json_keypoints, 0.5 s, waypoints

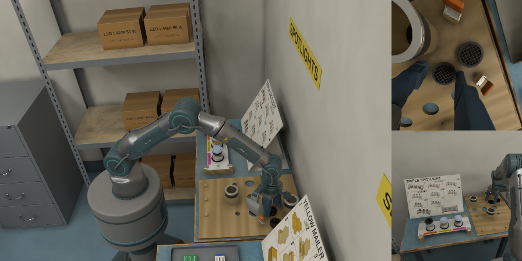R 621 -216 16, -6 -4 -100, -75 -66 8, 60. Base. Camera 389 -1159 1183, -2 80 -60, 99 -5 -10
{"arm": {"points": [628.2, -211.0, 135.9, 650.6, -190.1, 13.2, 590.8, -242.5, 19.3]}, "base": [0.0, 0.0, 0.000]}

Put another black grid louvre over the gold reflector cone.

{"arm": {"points": [629.7, -211.0, 132.4, 646.1, -195.0, 10.3, 597.9, -236.5, 15.1]}, "base": [0.0, -0.6, 0.000]}
